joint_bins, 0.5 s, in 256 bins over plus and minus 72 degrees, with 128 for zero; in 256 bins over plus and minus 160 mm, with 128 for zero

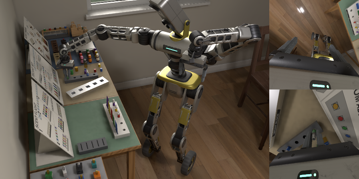R joints 81 80 -109 45 -71 70 -65, 324 -694 852, 0 0 -100, 45 -89 0, 16. L joints -16 137 44 111 138 -90 45, 338 222 1190, 0 0 -100, 0 -100 0, 110. Torso joints 418. Base. Camera 1532 627 2015, -68 -43 -60, -53 85 0

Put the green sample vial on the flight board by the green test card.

153 139 143 146 100 157 121 1 128 128 128 128 128 128 128 255 128 128 128 128
